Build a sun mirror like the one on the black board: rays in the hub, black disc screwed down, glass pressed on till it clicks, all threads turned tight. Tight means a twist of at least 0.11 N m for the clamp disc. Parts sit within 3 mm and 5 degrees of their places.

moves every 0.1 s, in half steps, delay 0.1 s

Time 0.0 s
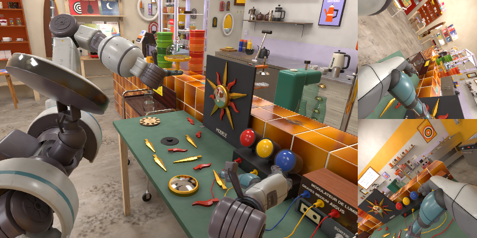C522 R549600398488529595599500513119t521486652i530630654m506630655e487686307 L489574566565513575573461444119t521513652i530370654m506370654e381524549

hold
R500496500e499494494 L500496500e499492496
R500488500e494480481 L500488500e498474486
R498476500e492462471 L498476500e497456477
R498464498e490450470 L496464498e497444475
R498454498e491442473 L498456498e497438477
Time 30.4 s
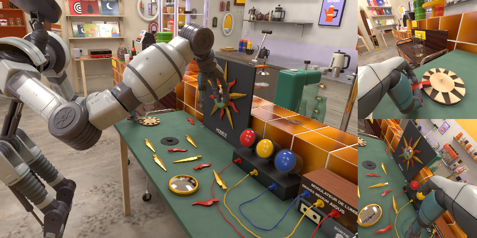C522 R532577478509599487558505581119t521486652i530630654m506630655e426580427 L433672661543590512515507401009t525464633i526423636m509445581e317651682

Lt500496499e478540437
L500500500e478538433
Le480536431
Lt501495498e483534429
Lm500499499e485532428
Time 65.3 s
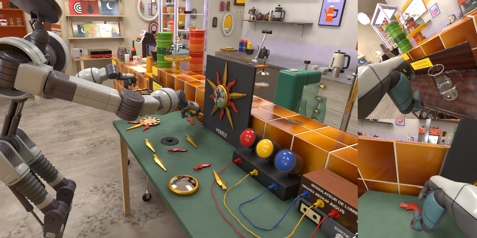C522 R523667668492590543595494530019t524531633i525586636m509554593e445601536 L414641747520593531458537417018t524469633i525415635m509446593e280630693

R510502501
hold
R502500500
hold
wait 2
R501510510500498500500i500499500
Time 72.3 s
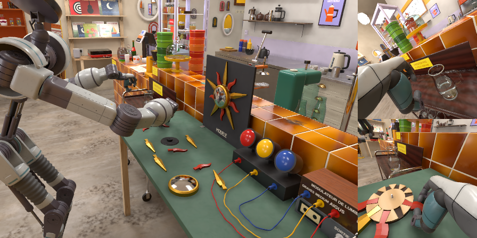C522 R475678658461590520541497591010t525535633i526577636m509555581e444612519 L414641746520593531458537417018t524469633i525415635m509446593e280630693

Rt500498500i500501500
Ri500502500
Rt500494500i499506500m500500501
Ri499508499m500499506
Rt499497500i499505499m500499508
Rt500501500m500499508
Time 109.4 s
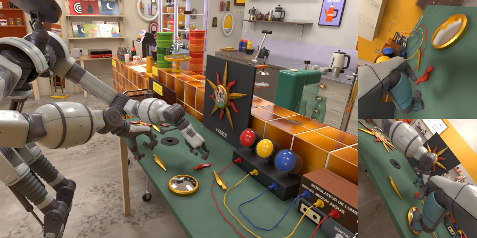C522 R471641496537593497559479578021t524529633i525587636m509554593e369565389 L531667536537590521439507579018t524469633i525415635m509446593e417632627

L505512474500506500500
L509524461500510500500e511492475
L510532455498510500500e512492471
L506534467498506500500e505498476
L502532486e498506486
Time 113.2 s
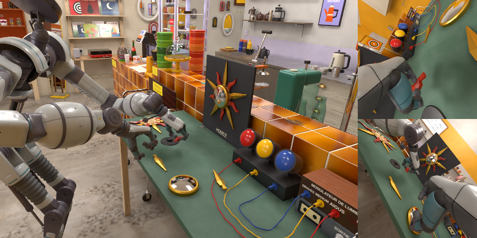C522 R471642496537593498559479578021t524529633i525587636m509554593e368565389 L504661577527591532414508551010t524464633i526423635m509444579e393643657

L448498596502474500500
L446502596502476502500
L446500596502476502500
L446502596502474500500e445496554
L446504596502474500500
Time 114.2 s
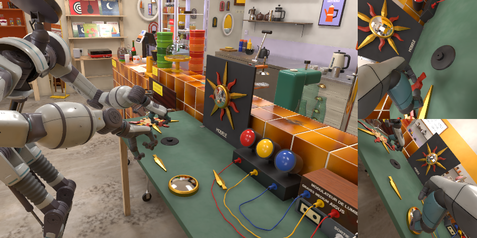C522 R471642496537593497559479578021t524529633i525587636m509554593e368565389 L475662628510591541401507509010t524464632i526423635m509444579e362642685

L448508594502476502500t500494499e440476547
L448510594502476500500e438476543
L448512594502474500500e436474542
L448508594502474500500e439468541
L448510594502476500500t501493497e439464539
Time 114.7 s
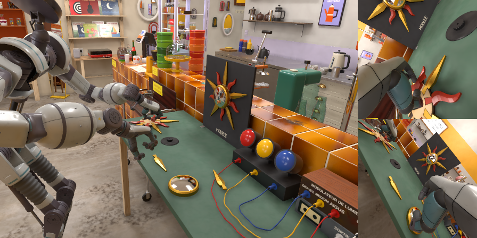C522 R471642496537593497559479578021t524529633i525587636m509554593e368565389 L461664653501591542401507486010t523464633i526423635m509444579e345636698

L448512594502476502500t501494498i501506498e439462539
L448510594502476500500e441460535
L448510592502476500500t501495499i501505498m500500499e443460533
L453510583500478500500t501496499i501504498e452462528
L463510568500482500500t501497499e463466522
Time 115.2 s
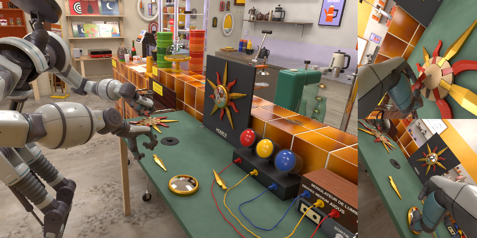C522 R471642496537593497559479578021t524529633i525587636m509554593e368565389 L447668678491591541407507465010t524464633i526423635m509444579e328625708

L477518541502488500500m500500502
L490524519
L497522506t500496499m500501502
L500512502m500501502
L500506500i500503499
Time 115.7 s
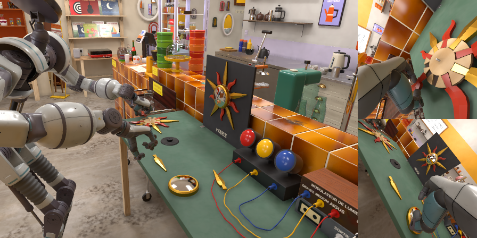C522 R471642496537593497559479578021t524529633i525587636m509554593e369565389 L441672688487591541410507457010t524464633i527423635m509444580e322621710

hold
hold
hold
hold
L509504495496496501500
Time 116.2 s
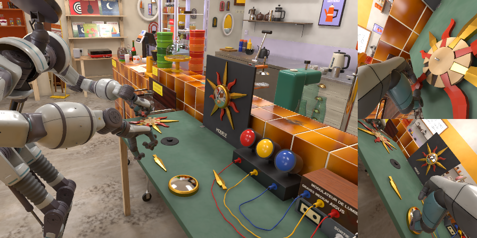C522 R471642496537593497559479578021t524529633i525587636m509554593e369565389 L441673688487590541410507457010t523464634i526423635m509445582e322622710

L515508490492494501500
L517514490492496499500
L511518493496498500500
L505516495498498500500
L502512496
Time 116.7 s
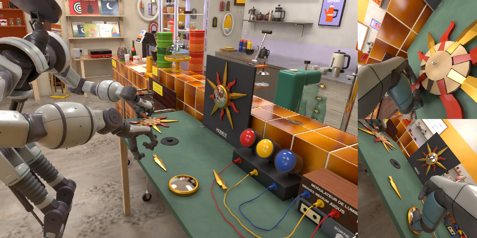C522 R471642496537593497559479578021t524529633i525587636m509554593e369565389 L444676686486592536412505453010t523464634i526422635m509445582e324626707

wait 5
Lt500498499i500502499
Lt500501500i500501500
Li500499500
Lt500501500
Lt500501500i500498500
Lt500502500
Lt500506501i499494500
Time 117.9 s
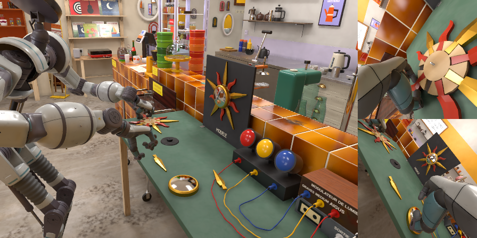C522 R471642496537593497559479578021t524529633i525587636m509554593e369565389 L444677686486592536412505453012t523466633i526421635m509445582e325627707

Lt501506500i499492500m500501505
Lt501504500i499492500m500500507
Li500497500m500500508
Li500501500m500500506
Lt501500500m500500504
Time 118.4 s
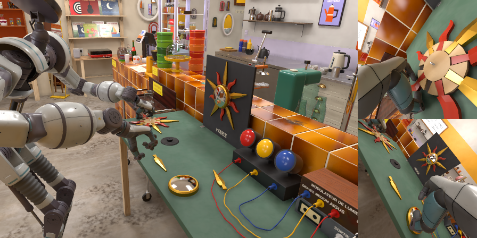C522 R471642496537593497559479578021t524529633i525587636m509554593e369565389 L444677686486592536412505453022t524471633i525413635m509446589e325627707

L500492500m500500503
L500478500
L505462493498500500500t500499500
L513448475496502500500t500498500
L526452451494504497500e540514489
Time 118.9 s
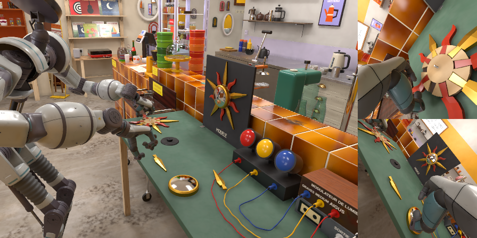C522 R471641496537593497559479578021t524529633i525587636m509554593e369565389 L445672685486593535412505453020t524471633i525415635m509446593e325626707

L540472424493504495500e554536470
L550490407489504495500e562552453
L555492400489506495500e565554446
L553492402489506495500e565550446
L551494401489506495500e565546444
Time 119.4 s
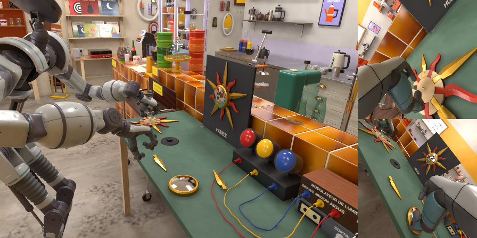C522 R471641496537593497559479578021t524529633i525587636m509554593e369565389 L457665663492596528410505457019t525469633i525415635m509446593e339635699

L550494403487504494500e564542441
L554490404487504494500
L552494404487506494500
L553494402489506495500
L553494402489506493500
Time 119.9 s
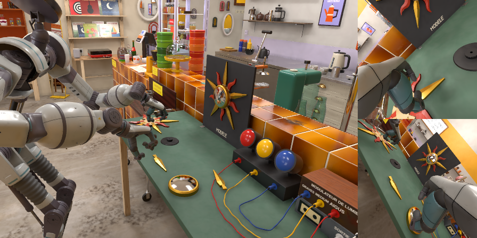C522 R471642496537593497559479578021t524529633i525587636m509554593e369565389 L471663636497599517408504461019t525469633i525415635m509446593e356646683

L553494402487506492500e558520439
L552496404487506494500e556516440
L554496404487506494500e555514434
L552498404487506494500e551514432
L552500404487504494500e547512431
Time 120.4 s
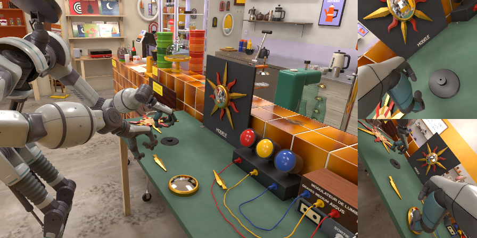C522 R471641496537593497559479578021t524529633i525587636m509554593e369565389 L485662610503600506406505465019t525469633i525415635m509446593e372652666

L552500404487504494500e547510431
L553498402487506494500e545506431
L553500402489506495500e543504433
L555502402487506494500e541500432
L553504402487506494500e537500432
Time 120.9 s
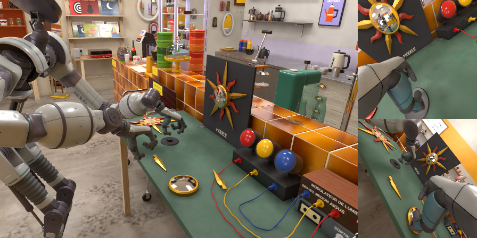C522 R471641496537593497559479578021t524529633i525587636m509554593e369565389 L499661584507600495405505469019t525469633i525415635m509446593e385654647

L553504402487504494500e542486451
L554504404487504492500e551476466
L554504406487506494500e546478457
L552508406487506494500e536488440
L554506404485504494500e533488432
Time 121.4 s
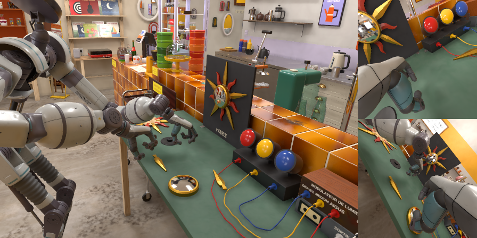C522 R471642496537593497559479578021t524529633i525587636m509554593e369565389 L513662557510598483404505473019t525469633i525415635m509446593e397650633

L553510402487504494500e531486431
L553508402487506494500
L554508404487506494500
L554508404484504496500e539466444
L555508402484504496500e556446469
